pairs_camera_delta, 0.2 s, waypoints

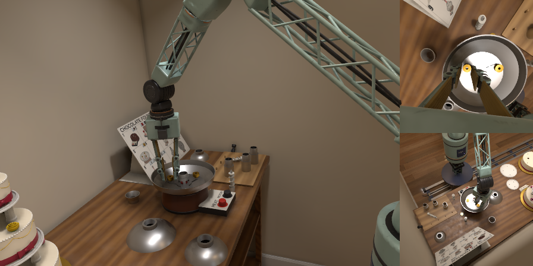R -121 162 1202, 7 94 34, 100 -8 -1, 32. Camera 665, -7 -94 -33

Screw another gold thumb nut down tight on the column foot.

position x=+3 y=-2 z=+6 rotation rx=-2.0 ry=-20.2 rz=-7.2
